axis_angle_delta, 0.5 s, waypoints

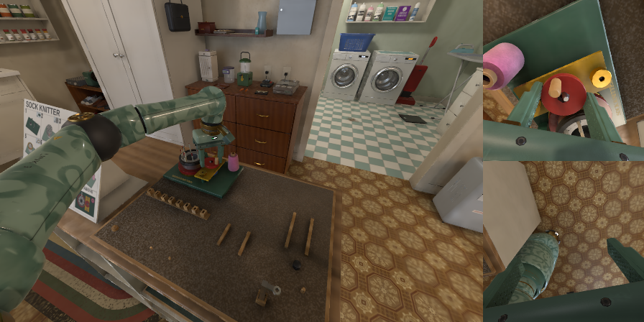R 402 -363 232, -1 0 -100, 0 -100 0, 110. L 618 341 83, -6 10 -99, -80 59 11, 55. Base. Camera 197 35 469, 73 33 -60, 41 -91 0

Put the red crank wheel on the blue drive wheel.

right position: 0.0 0.1 0.0; rotation: -0.14 -0.95 0.27 0.6
left position: -0.2 0.3 -0.2; rotation: -0.85 -0.53 0.00 3.8; gripper: 4.5
base: 0.0 0.0 0.0
